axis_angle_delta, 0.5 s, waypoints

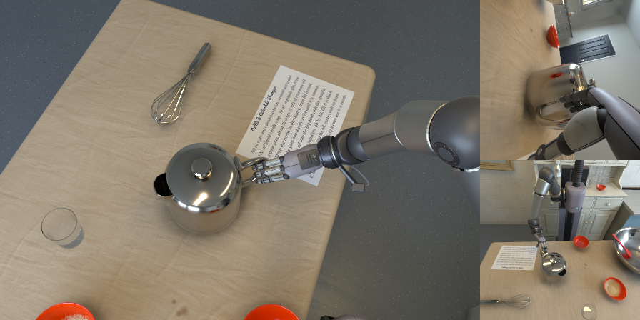R 492 -269 832, 49 -10 -87, 65 71 28, 81, tips 13 -11 103, 18 89 104, 3 90 105, -11 90 102. Camera 442 161 1692, 14 -44 -89, -93 -37 3

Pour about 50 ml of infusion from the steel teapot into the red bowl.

position: -0.4 0.1 7.7; rotation: -0.70 0.03 0.72 1.5; thumb: 0.0 0.0 0.0; middle: 0.0 0.0 0.0; ring: -0.1 0.2 0.0
